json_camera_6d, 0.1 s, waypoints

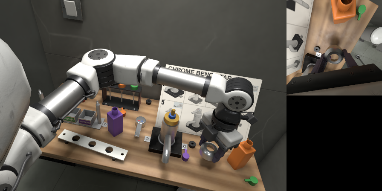R 207 171 582, -8 78 62, 41 60 -69, 54. Base. Camera 557, 8 -78 -62
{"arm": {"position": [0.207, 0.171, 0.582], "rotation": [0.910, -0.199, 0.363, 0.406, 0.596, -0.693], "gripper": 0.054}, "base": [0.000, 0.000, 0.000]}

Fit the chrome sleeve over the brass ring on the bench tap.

{"arm": {"position": [0.185, 0.105, 0.553], "rotation": [0.840, -0.287, 0.460, 0.537, 0.560, -0.631], "gripper": 0.044}, "base": [0.001, 0.000, 0.000]}
